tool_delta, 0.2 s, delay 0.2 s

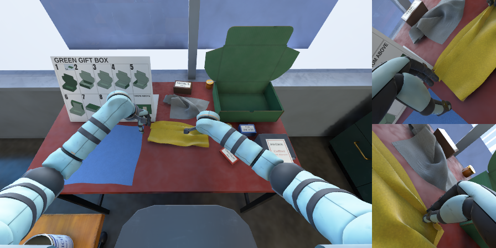R 64 648 440, 0 100 0, -1 0 100, 0, tips 13 34 106, 13 46 106, 5 37 57. L -176 590 405, 1 97 -26, -25 -25 -94, 40, tips 13 -13 105, 18 -65 105, 4 -66 105. Base. Head 0 52. Camera 1465, 0 81 58, 100 0 0

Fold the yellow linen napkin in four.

R499498490500500500500t501518494i503484493m500500496 L500500500500500500501t500500500i500500500m500500500 B500500500
